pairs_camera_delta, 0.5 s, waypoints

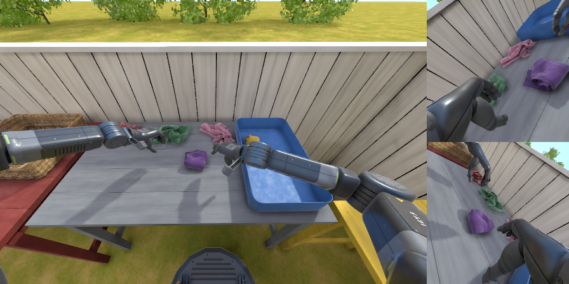R 35 83 627, -13 56 81, -59 -71 39, 96, tips 14 -13 123, 22 101 126, 4 105 126, -12 103 123, -29 100 105. L -261 19 678, 8 58 81, -46 74 -49, 40, tips 15 -19 125, 21 -74 126, 4 -75 126, -12 -75 122, -28 -77 109. Base. Head 0 43. Camera 1387, 0 -70 -71

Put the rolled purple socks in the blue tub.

R: position x=-126 y=-37 z=+56 rotation rx=-3.9 ry=+22.8 rz=+20.7 thumb thumb_x=+1 thumb_y=+0 thumb_z=+0 index index_x=-1 index_y=+5 index_z=-2 middle middle_x=+0 middle_y=+1 middle_z=+0 ring ring_x=+0 ring_y=+4 ring_z=-2 little little_x=+0 little_y=+4 little_z=-2 | L: position x=+0 y=+0 z=+0 grip=+1 thumb thumb_x=+0 thumb_y=+0 thumb_z=+0 index index_x=+0 index_y=+0 index_z=+0 middle middle_x=+0 middle_y=+0 middle_z=+0 ring ring_x=+0 ring_y=+0 ring_z=+0 little little_x=+0 little_y=+0 little_z=+0 | base forward=+0 left=+0 turn_left=+0.0
